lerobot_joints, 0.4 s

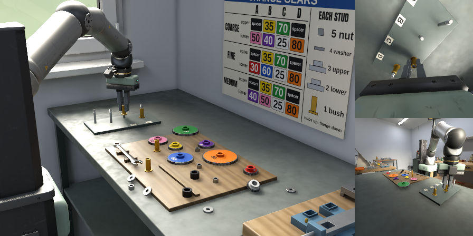R joints 47 60 6 57 -5 64 6, 530 -480 52, 0 1 -100, 75 67 1, 13. Torso joints 512. Base. Camera -875 54 506, 84 -45 -32, -48 -88 -1
{"j1.pos": 47.4, "j2.pos": 59.7, "j3.pos": 6.1, "j4.pos": 56.8, "j5.pos": -5.4, "j6.pos": 63.9, "j7.pos": 6.4, "grip.pos": 11, "t1.pos": 511.8, "forward.pos": 0.0, "left.pos": 0.0, "turn_left.pos": 0.0}

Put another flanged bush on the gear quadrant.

{"j1.pos": 47.3, "j2.pos": 60.6, "j3.pos": 6.0, "j4.pos": 57.0, "j5.pos": -5.4, "j6.pos": 62.8, "j7.pos": 6.4, "grip.pos": 0, "t1.pos": 511.8, "forward.pos": 0.0, "left.pos": 0.0, "turn_left.pos": 0.0}
